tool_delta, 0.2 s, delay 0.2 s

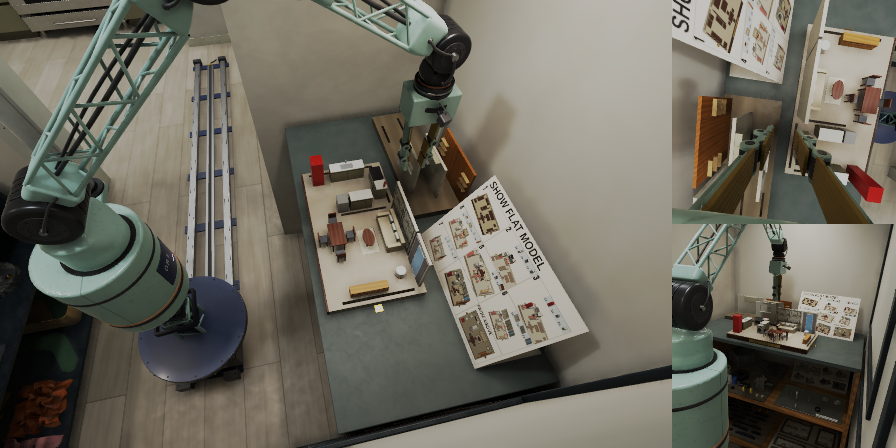R 220 720 678, 0 100 -1, -98 0 -21, 40. Base. Camera 949, -1 84 54, 100 1 0

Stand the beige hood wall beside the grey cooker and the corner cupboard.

R448420508502499499500 B500500500
